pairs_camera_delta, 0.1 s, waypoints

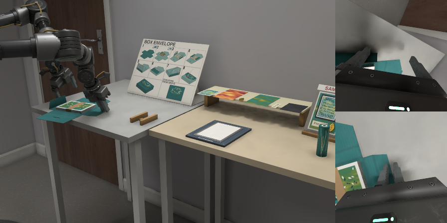R -284 -13 1782, 28 73 62, 85 11 -52, 15. L -499 -93 1963, 19 72 67, 42 -67 61, 110. Base. Camera 576, -3 -94 -33

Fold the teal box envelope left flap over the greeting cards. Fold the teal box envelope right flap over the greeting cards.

R: position x=+26 y=+5 z=-9 rotation rx=-0.4 ry=-0.4 rz=+0.1 grip=+1 | L: position x=+1 y=+1 z=+1 rotation rx=-0.2 ry=-0.2 rz=-1.0 grip=+1 | base forward=+0 left=+0 turn_left=-0.1
